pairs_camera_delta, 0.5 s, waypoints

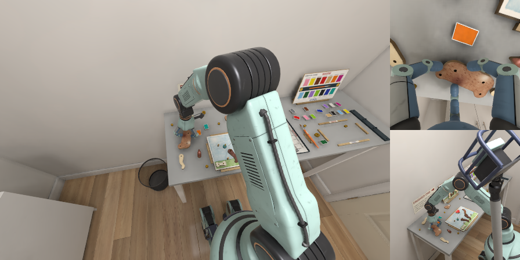R -45 21 776, 0 58 81, -11 81 -58, 52, tips 0 -34 138, 30 15 135, -30 16 135. Base. Camera 665, 0 -58 -81

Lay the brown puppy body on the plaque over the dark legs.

position x=+16 y=-23 z=-41 rotation rx=-0.1 ry=+1.8 rz=+2.6 grip=-15 thumb thumb_x=+0 thumb_y=+0 thumb_z=+0 index index_x=-5 index_y=-1 index_z=-1 middle middle_x=+5 middle_y=-1 middle_z=-1 | base forward=+0 left=+0 turn_left=+0.0
